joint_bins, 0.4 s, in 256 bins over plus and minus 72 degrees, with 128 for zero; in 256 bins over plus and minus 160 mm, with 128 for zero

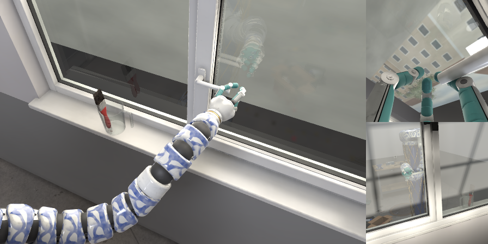R joints 71 17 13 20 52 -15 -39, 353 -1116 435, 56 -83 -1, 25 15 96, 16, tips 0 -14 147, 7 18 147, -12 7 147. Torso joints 895. Camera -337 -663 1159, 63 -23 -74, -34 -94 0

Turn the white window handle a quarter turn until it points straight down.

127 126 127 128 126 129 156 13 128 128 128 128 125 127 128 128 128 128
